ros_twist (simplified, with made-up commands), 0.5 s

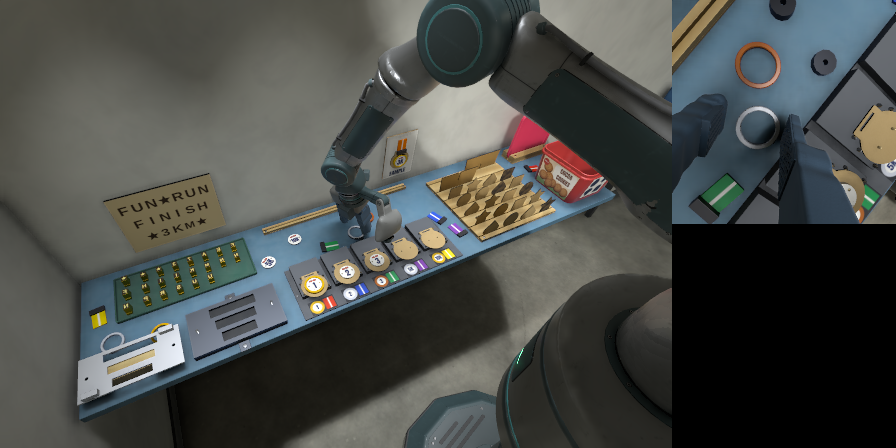R 620 -46 34, -6 -28 -96, -99 -11 10, 53. Base. Camera 195 440 733, 51 -46 -73, -67 -74 0

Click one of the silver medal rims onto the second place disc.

twist: {linear: {x: -0.003, y: -0.009, z: -0.026}, angular: {x: 0.00, y: 0.01, z: 0.18}}
gripper: {position: 0.053}
cmd_vel: {linear: {x: 0.000, y: 0.000}, angular: {z: 0.000}}
